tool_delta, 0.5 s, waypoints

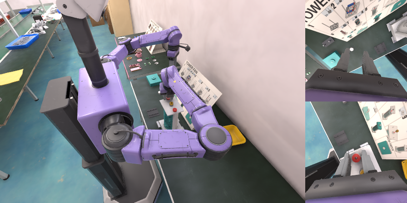R 51 576 632, -2 94 35, 100 0 5, 32. L 102 530 884, 0 100 -1, -44 -1 -90, 35. Base. Camera 812, -5 69 72, 100 7 0

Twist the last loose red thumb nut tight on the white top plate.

R498500501500462500500 L500500500 B500500500
